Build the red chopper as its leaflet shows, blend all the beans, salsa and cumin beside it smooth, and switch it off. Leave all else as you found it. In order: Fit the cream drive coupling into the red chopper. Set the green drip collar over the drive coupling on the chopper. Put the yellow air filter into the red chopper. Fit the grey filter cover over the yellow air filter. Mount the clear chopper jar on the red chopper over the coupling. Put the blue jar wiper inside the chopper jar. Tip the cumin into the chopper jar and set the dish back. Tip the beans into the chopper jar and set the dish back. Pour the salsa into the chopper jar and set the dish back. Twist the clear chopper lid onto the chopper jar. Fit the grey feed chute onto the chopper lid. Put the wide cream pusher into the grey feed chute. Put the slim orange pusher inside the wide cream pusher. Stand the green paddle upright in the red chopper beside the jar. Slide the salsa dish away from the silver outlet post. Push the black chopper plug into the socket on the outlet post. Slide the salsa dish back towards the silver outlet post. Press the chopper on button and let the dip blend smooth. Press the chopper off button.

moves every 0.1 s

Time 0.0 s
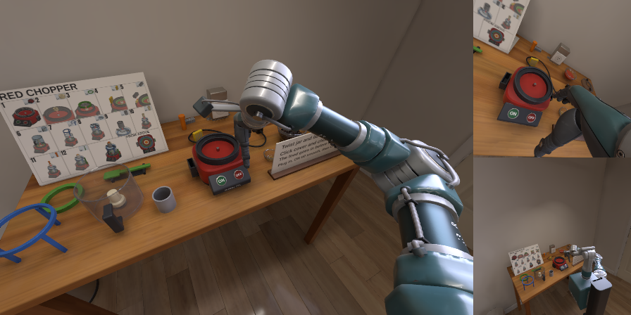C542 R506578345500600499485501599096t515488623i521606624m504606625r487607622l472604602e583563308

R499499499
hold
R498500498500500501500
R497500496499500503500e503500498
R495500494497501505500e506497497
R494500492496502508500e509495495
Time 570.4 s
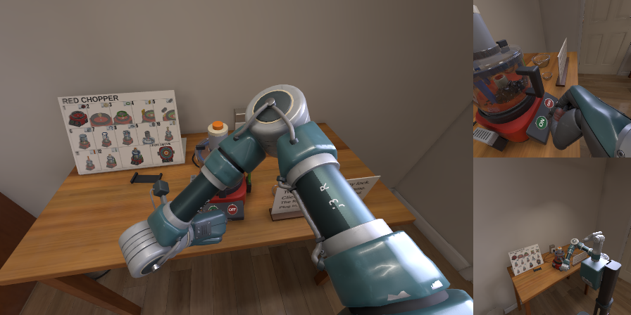C542 R486620322495574567600500508000t521544580i518548625m506543575r490540567l478539560e521543318

hold
hold
hold
hold
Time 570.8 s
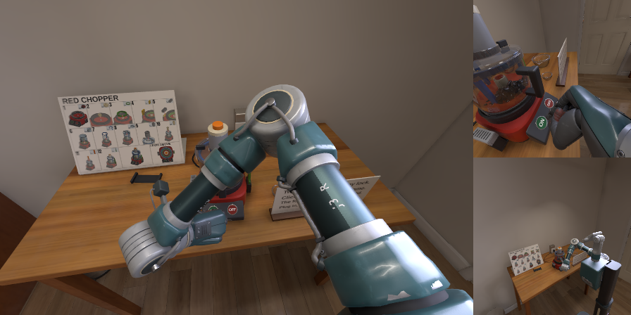C542 R486620322495574567600500508000t521544580i518548625m506543575r490540567l478539560e521543318

hold
hold
hold
hold
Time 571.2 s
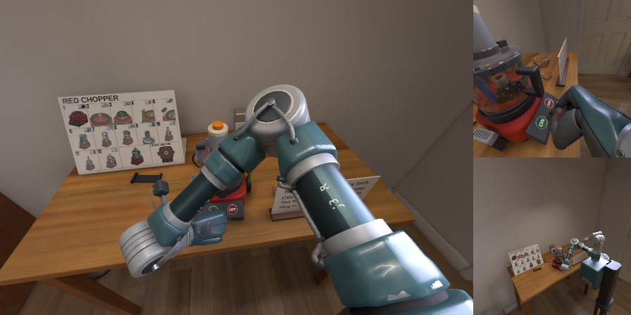C542 R486620322495574567600500508000t521544580i518548625m506543575r490540567l478539560e521543318

hold
hold
hold
hold
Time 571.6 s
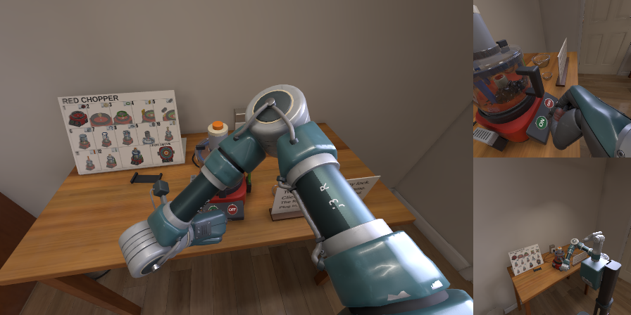C542 R486620322495574567600500508000t521544580i518548625m506543575r490540567l478539560e521543318

hold
hold
hold
hold
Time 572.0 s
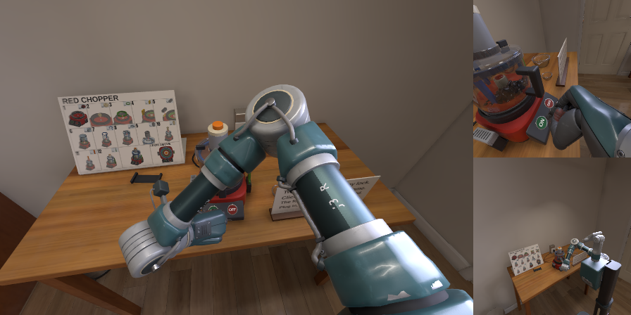C542 R486620322495574567600500508000t521544580i518548625m506543575r490540567l478539560e521543318

hold
hold
hold
hold
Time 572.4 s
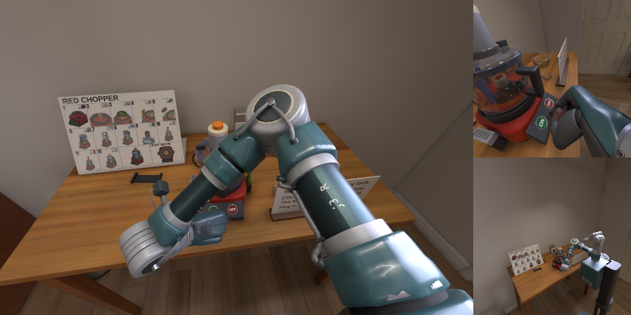C542 R486620322495574567600500508000t521544580i518548625m506543575r490540567l478539560e521543318

hold
hold
hold
hold
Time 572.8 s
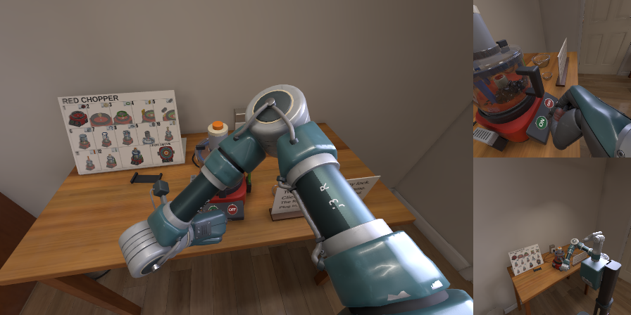C542 R486620322495574567600500508000t521544580i518548625m506543575r490540567l478539560e521543318

hold
hold
hold
hold
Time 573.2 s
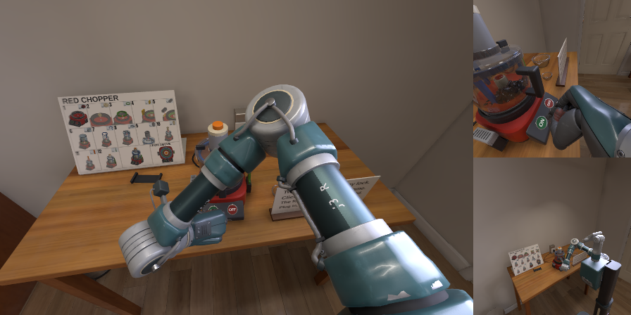C542 R486620322495574567600500508000t521544580i518548625m506543575r490540567l478539560e521543318

hold
hold
hold
hold
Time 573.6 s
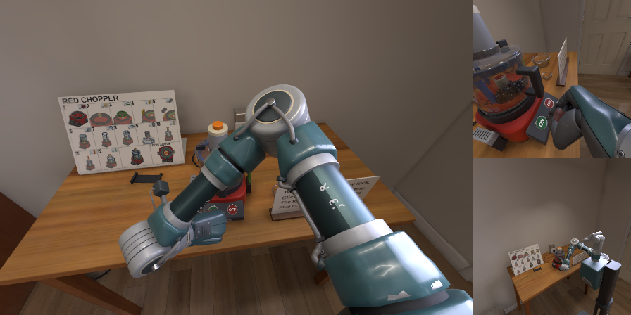C542 R486620322495574567600500508000t521544580i518548625m506543575r490540567l478539560e521543318

hold
hold
hold
hold
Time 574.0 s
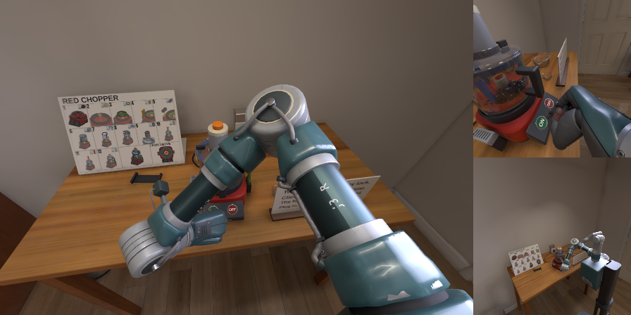C542 R486620322495574567600500508000t521544580i518548625m506543575r490540567l478539560e521543318

hold
hold
hold
hold
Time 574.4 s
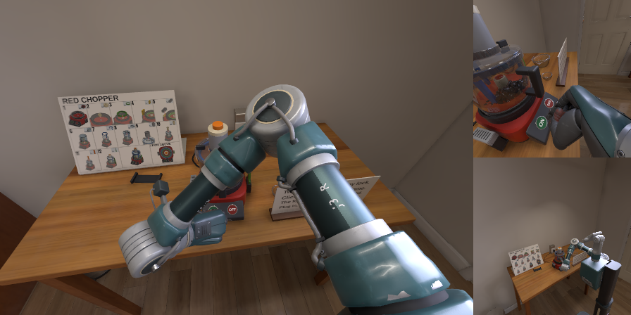C542 R486620322495574567600500508000t521544580i518548625m506543575r490540567l478539560e521543318

hold
hold
hold
hold
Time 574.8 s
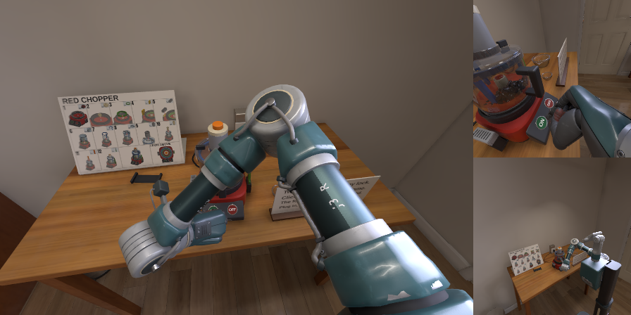C542 R486620322495574567600500508000t521544580i518548625m506543575r490540567l478539560e521543318

hold
hold
hold
hold
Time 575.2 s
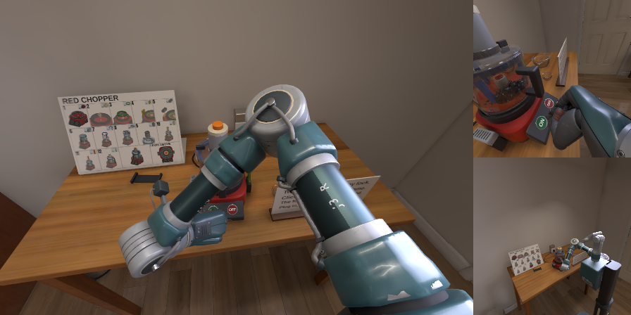C542 R486620322495574567600500508000t521544580i518548625m506543575r490540567l478539560e521543318

hold
hold
hold
hold
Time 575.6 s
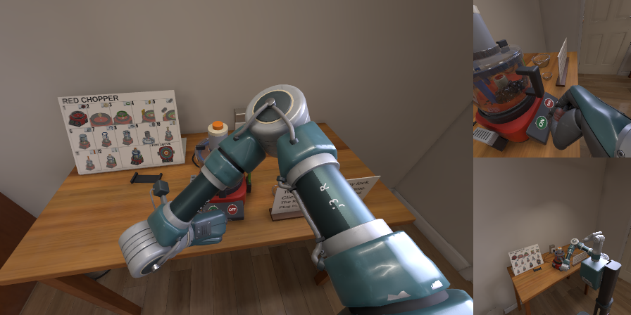C542 R486620322495574567600500508000t521544580i518548625m506543575r490540567l478539560e521543318

R499502501e503505502
R499505504499500500500e505512503
R499511508498500500500e509518505
R499515510497500500500e508517504
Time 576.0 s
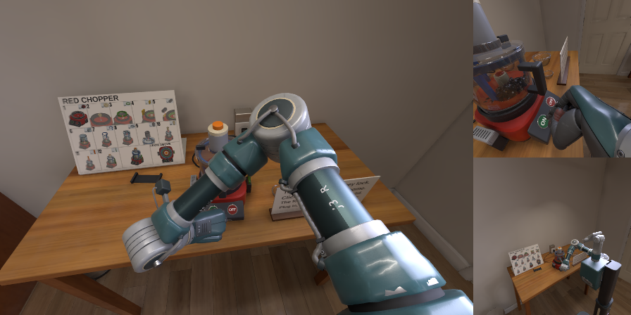C543 R487625326496576565600500506000t521544580i518548625m506543575r490540567l478539560e524549320

R499514509
R499510507
R499508504
R499507504
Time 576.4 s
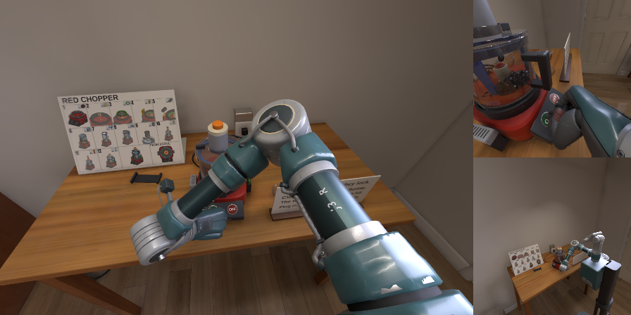C542 R486627327495576564600500508000t521544580i518547624m506543575r490540567l478539560e524550319

R499505502
hold
Ri499501500
hold
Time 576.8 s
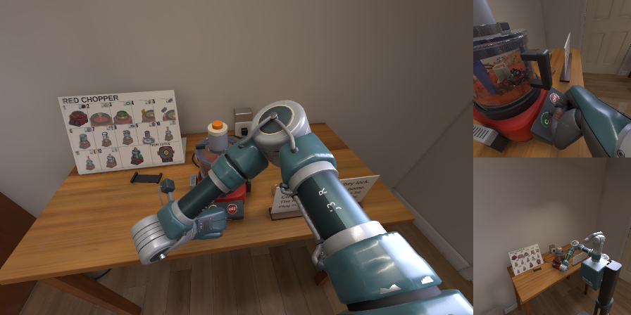C542 R486627328495576565600500508000t521544580i518546624m506543575r490540567l478539560e523551320

R498503501i499502501
hold
Ri499503501
Ri499503501
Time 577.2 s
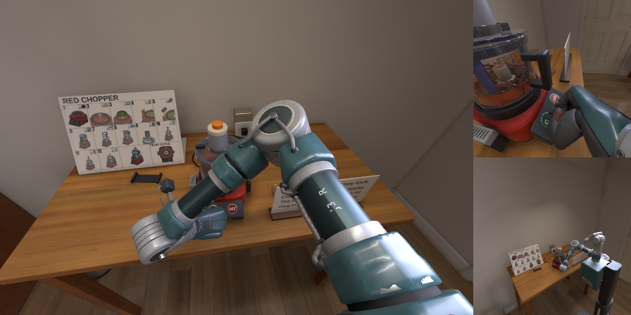C542 R485627328495576565600500508000t521544580i517547624m506543575r490540567l478539560e523551320

R498501499
R498498497i499503501
R499491493i499503501
R501485488
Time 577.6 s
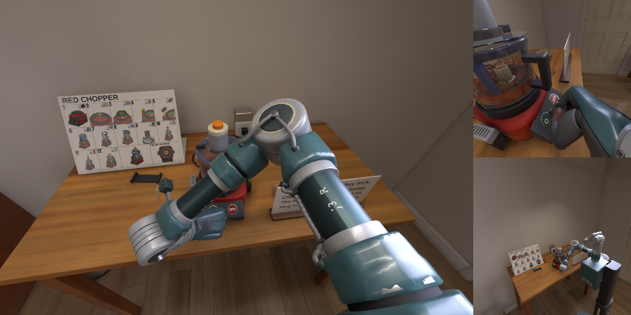C542 R485626326495577564600500508000t521544580i517549625m506543575r490540567l478539560e524550319

R507484488i499500500e501483498
R514487491i500498499e505477498
R521491495e511480499
R526496498
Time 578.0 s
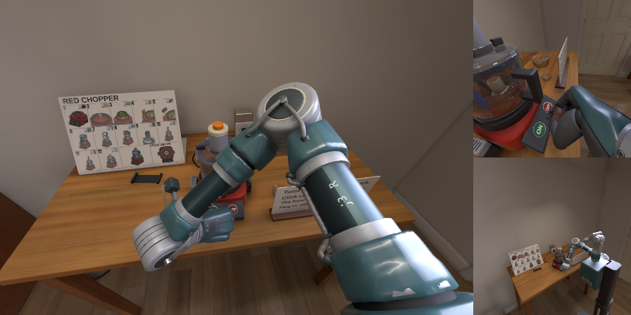C543 R493623325496576564600500506000t521544580i517548624m506543575r490540567l478539560e527545320

R526497500i500499500
R523498500i500498500
R515498499i500499500
R509499499i500501500
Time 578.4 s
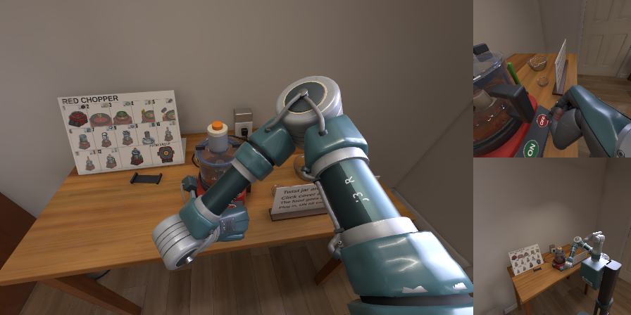C543 R501622325496576564600500506000t521544580i517547624m506543575r490540567l478539560e534543320

hold
R501500499i500501500
hold
Ri500502501
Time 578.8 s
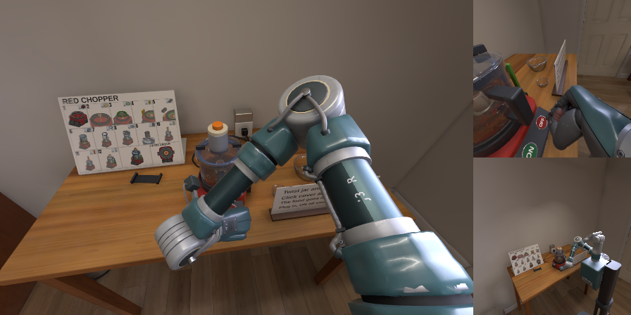C543 R502622325496577564600500506000t521544580i518546624m506543575r490540567l478539560e535542320

hold
hold
hold
hold
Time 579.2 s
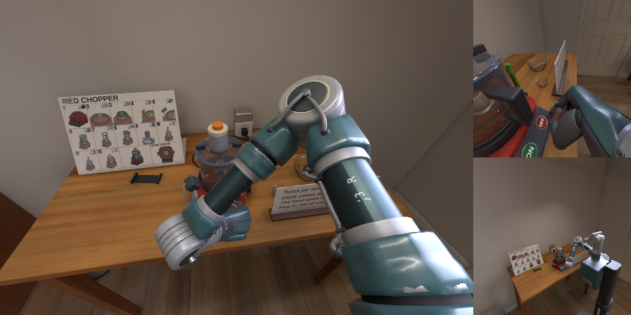C543 R502622325496577564600500506000t521544580i518548625m506543575r490540567l478539560e535542320

hold
hold
hold
hold
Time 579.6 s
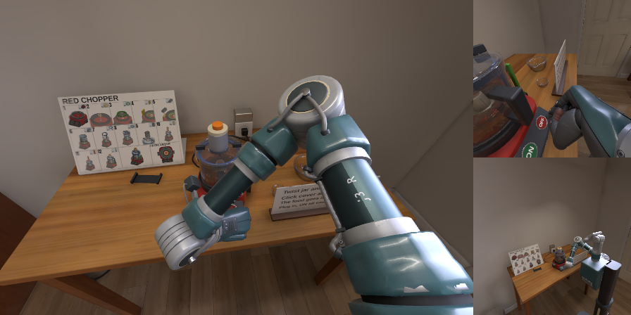C543 R502622325496577564600500506000t521544580i518548625m506543575r490540567l478539560e535542320

hold
hold
hold
hold
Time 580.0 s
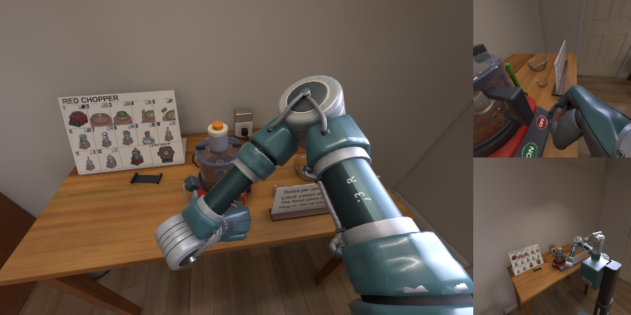C543 R502622325496577564600500506000t521544580i518548625m506543575r490540567l478539560e535542320

hold
hold
hold
hold
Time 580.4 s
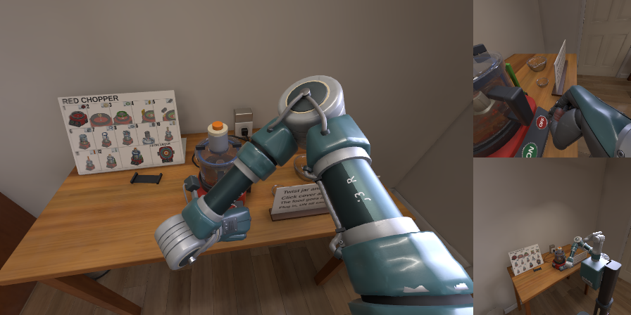C543 R502622325496577564600500506000t521544580i518548625m506543575r490540567l478539560e535542320

hold
hold
hold
hold
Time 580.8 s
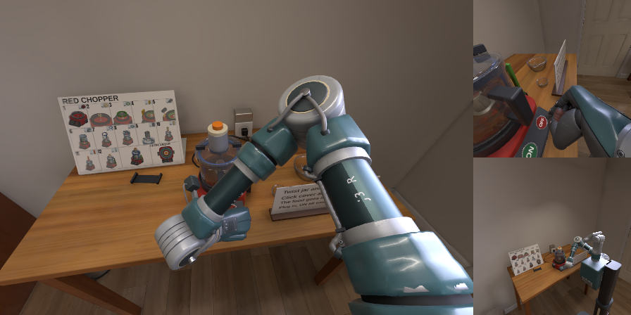C543 R502622325496577564600500506000t521544580i518548625m506543575r490540567l478539560e535542320

hold
hold
hold
hold
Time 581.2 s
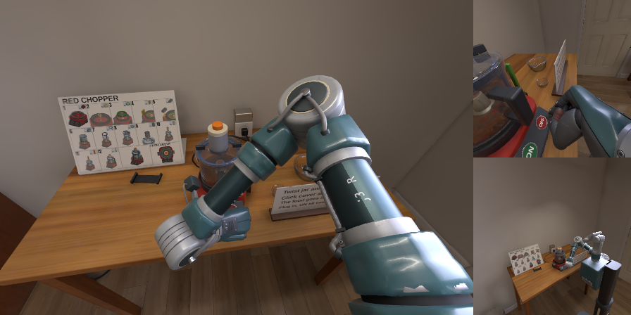C543 R502622325496577564600500506000t521544580i518548625m506543575r490540567l478539560e535542320

hold
hold
hold
hold
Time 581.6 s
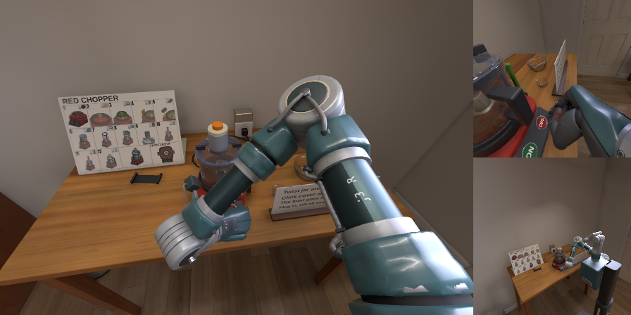C543 R502622325496577564600500506000t521544580i518548625m506543575r490540567l478539560e535542320

hold
hold
hold
hold
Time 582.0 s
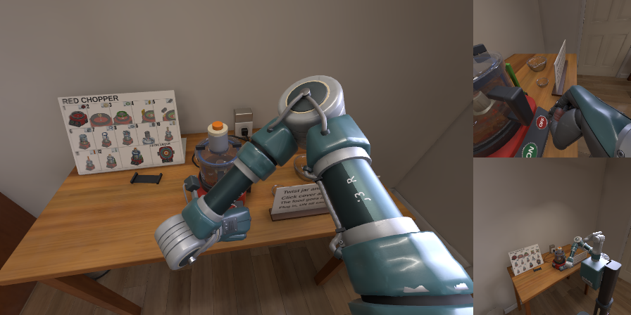C543 R502622325496577564600500506000t521544580i518548625m506543575r490540567l478539560e535542320

hold
hold
hold
hold
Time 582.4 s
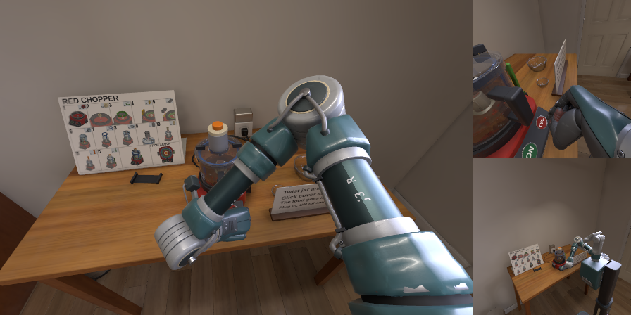C543 R502622325496577564600500506000t521544580i518548625m506543575r490540567l478539560e535542320

hold
hold
hold
hold
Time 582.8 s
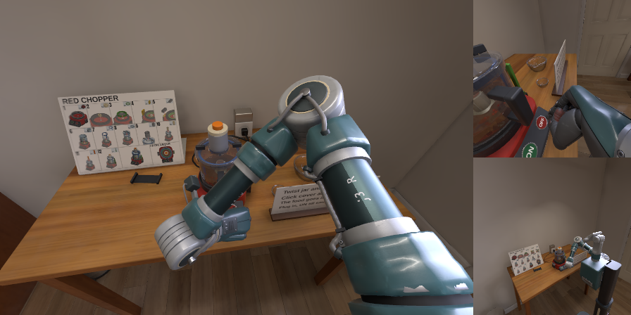C543 R502622325496577564600500506000t521544580i518548625m506543575r490540567l478539560e535542320

hold
hold
hold
hold
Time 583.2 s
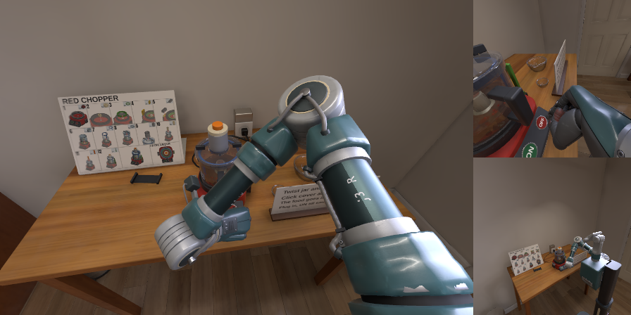C543 R502622325496577564600500506000t521544580i518548625m506543575r490540567l478539560e535542320

hold
hold
hold
hold
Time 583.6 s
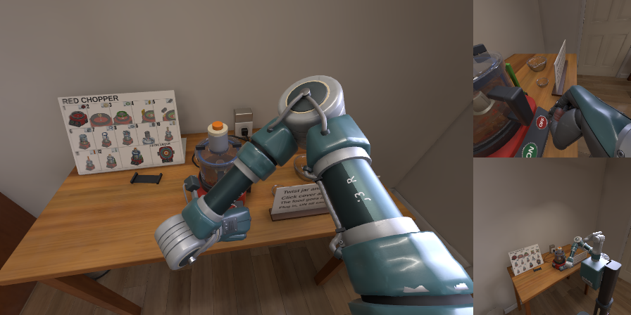C543 R502622325496577564600500506000t521544580i518548625m506543575r490540567l478539560e535542320

hold
hold
hold
hold
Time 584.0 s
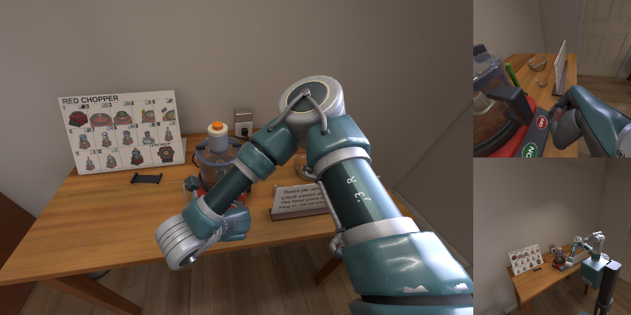C543 R502622325496577564600500506000t521544580i518548625m506543575r490540567l478539560e535542320

hold
hold
hold
hold
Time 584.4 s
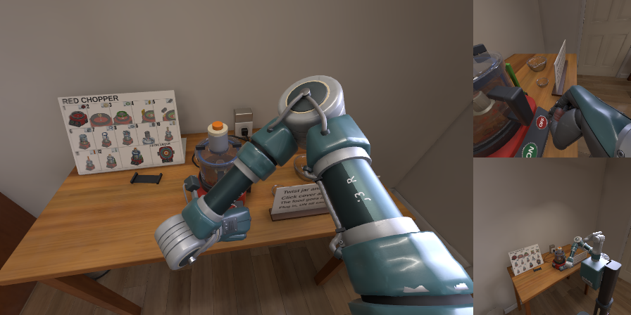C543 R502622325496577564600500506000t521544580i518548625m506543575r490540567l478539560e535542320

hold
hold
hold
hold
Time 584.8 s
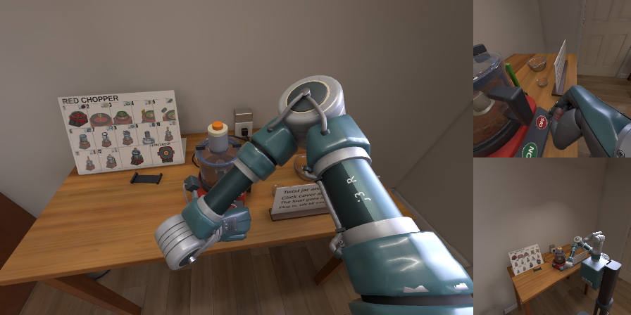C543 R502622325496577564600500506000t521544580i518548625m506543575r490540567l478539560e535542320

hold
hold
hold
hold
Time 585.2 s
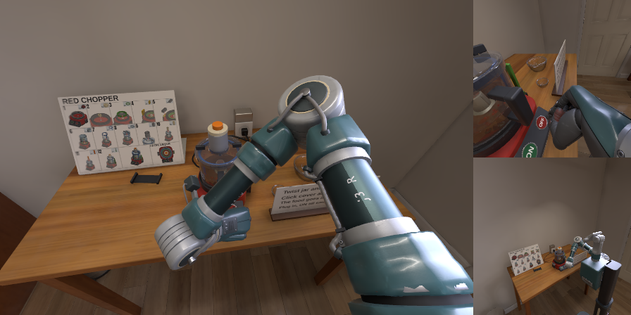C543 R502622325496577564600500506000t521544580i518548625m506543575r490540567l478539560e535542320

hold
hold
hold
hold
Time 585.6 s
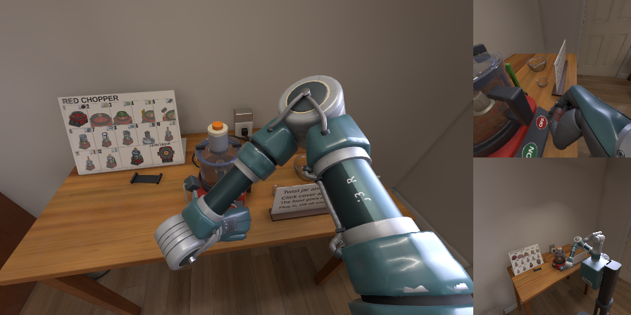C543 R502622325496577564600500506000t521544580i518548625m506543575r490540567l478539560e535542320

hold
hold
hold
hold
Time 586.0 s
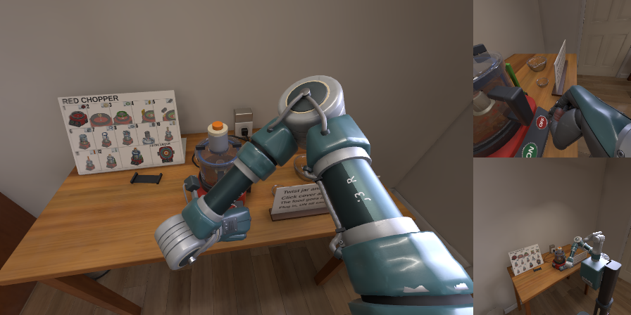C543 R502622325496577564600500506000t521544580i518548625m506543575r490540567l478539560e535542320

hold
hold
hold
hold
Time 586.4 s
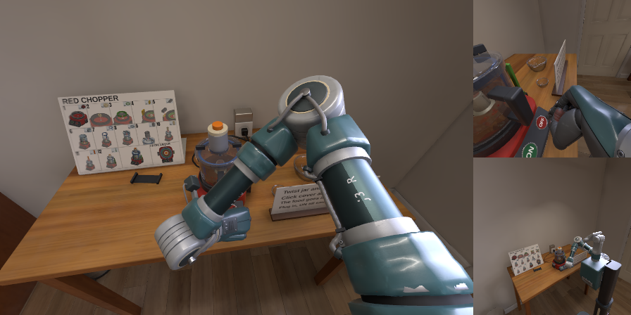C543 R502622325496577564600500506000t521544580i518548625m506543575r490540567l478539560e535542320

hold
hold
hold
hold
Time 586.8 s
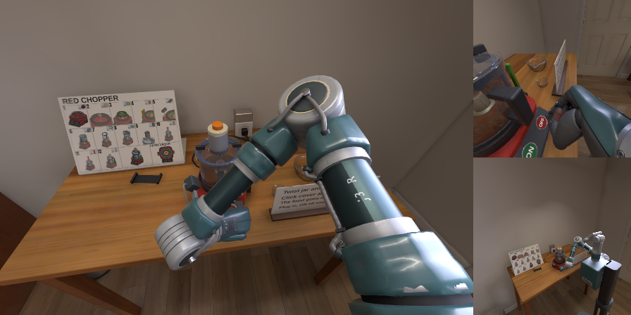C543 R502622325496577564600500506000t521544580i518548625m506543575r490540567l478539560e535542320

hold
hold
hold
hold
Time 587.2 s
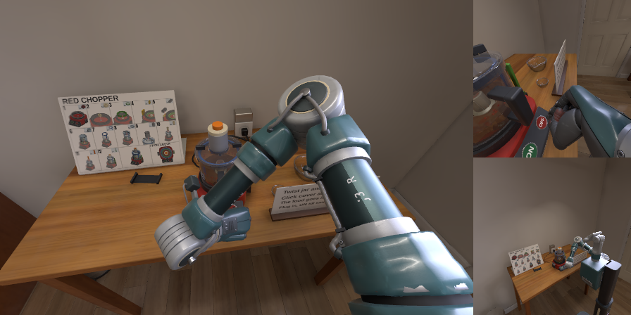C543 R502622325496577564600500506000t521544580i518548625m506543575r490540567l478539560e535542320

hold
hold
hold
hold
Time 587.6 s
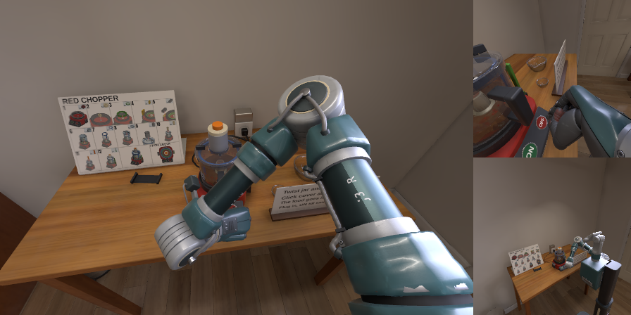C543 R502622325496577564600500506000t521544580i518548625m506543575r490540567l478539560e535542320

hold
hold
hold
hold
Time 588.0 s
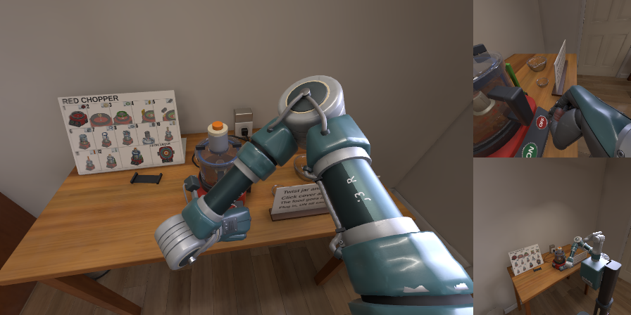C543 R502622325496577564600500506000t521544580i518548625m506543575r490540567l478539560e535542320

hold
hold
hold
hold
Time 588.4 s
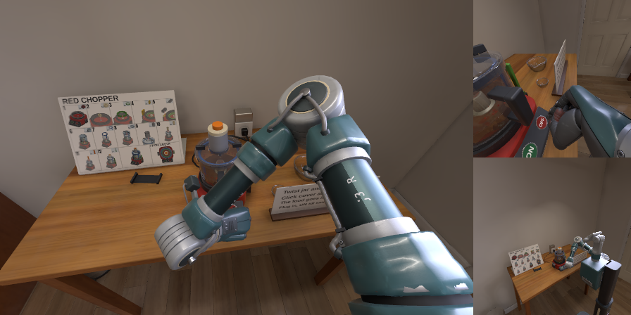C543 R502622325496577564600500506000t521544580i518548625m506543575r490540567l478539560e535542320

hold
hold
hold
hold
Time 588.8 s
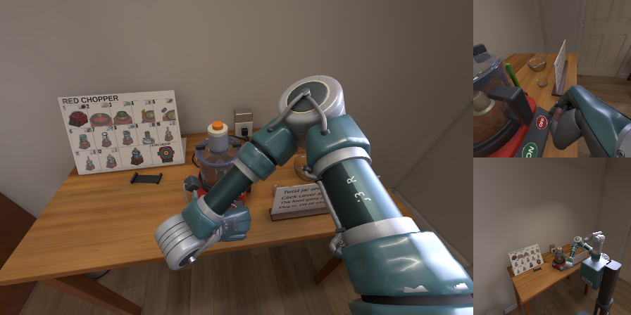C543 R502622325496577564600500506000t521544580i518548625m506543575r490540567l478539560e535542320

hold
hold
hold
hold
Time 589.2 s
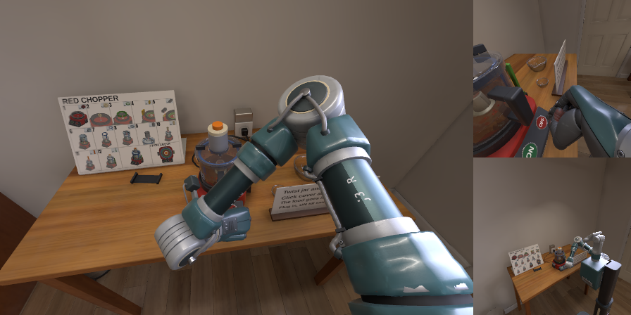C543 R502622325496577564600500506000t521544580i518548625m506543575r490540567l478539560e535542320

hold
hold
hold
hold
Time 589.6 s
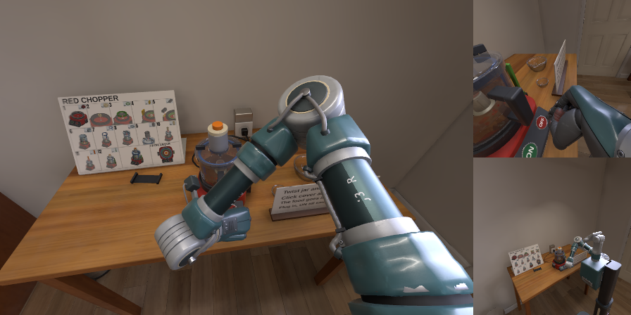C543 R502622325496577564600500506000t521544580i518548625m506543575r490540567l478539560e535542320

hold
hold
hold
hold
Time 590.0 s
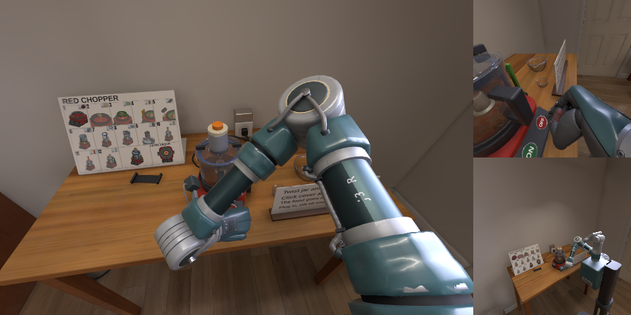C543 R502622325496577564600500506000t521544580i518548625m506543575r490540567l478539560e535542320

hold
hold
hold
hold
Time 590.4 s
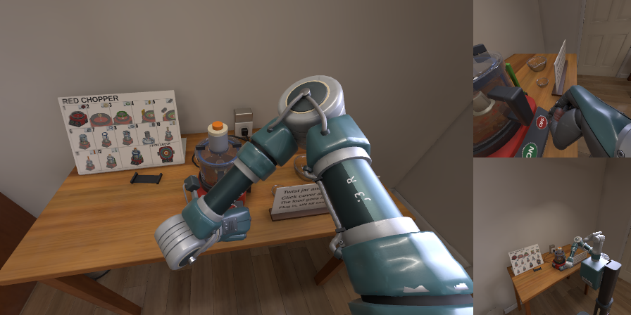C543 R502622325496577564600500506000t521544580i518548625m506543575r490540567l478539560e535542320

hold
hold
hold
hold
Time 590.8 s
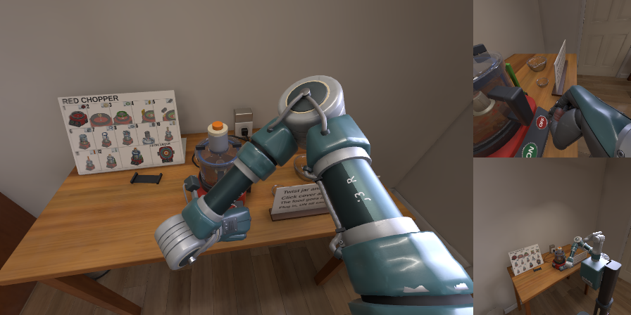C543 R502622325496577564600500506000t521544580i518548625m506543575r490540567l478539560e535542320

hold
hold
hold
hold
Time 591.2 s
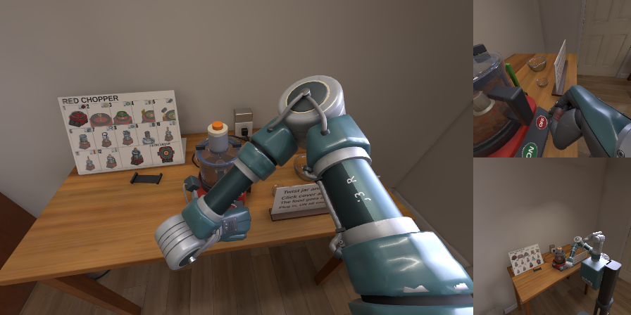C543 R502622325496577564600500506000t521544580i518548625m506543575r490540567l478539560e535542320

hold
hold
hold
hold
